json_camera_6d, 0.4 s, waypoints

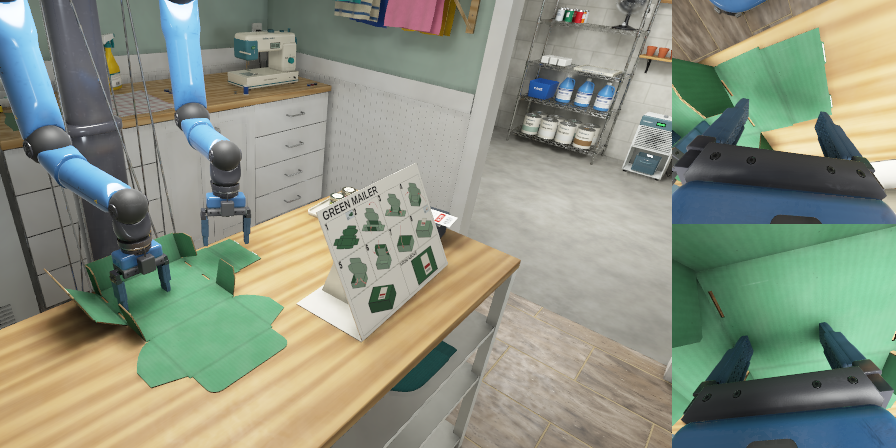R -441 162 1083, -3 90 44, 66 -32 69, 94. L -289 40 1234, -7 94 33, 95 -4 32, 94. Base. Camera 711, 8 -87 -48
{"right": {"position": [-0.441, 0.162, 1.083], "rotation": [-0.755, -0.310, 0.578, 0.655, -0.317, 0.686], "gripper": 0.094}, "left": {"position": [-0.289, 0.040, 1.234], "rotation": [-0.319, -0.337, 0.886, 0.945, -0.045, 0.323], "gripper": 0.094}, "base": [0.000, 0.000, 0.000]}

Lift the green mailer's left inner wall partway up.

{"right": {"position": [-0.442, 0.172, 1.089], "rotation": [-0.758, -0.305, 0.577, 0.652, -0.323, 0.686], "gripper": 0.094}, "left": {"position": [-0.278, 0.037, 1.266], "rotation": [-0.759, -0.303, 0.577, 0.648, -0.257, 0.717], "gripper": 0.094}, "base": [0.000, 0.000, 0.000]}
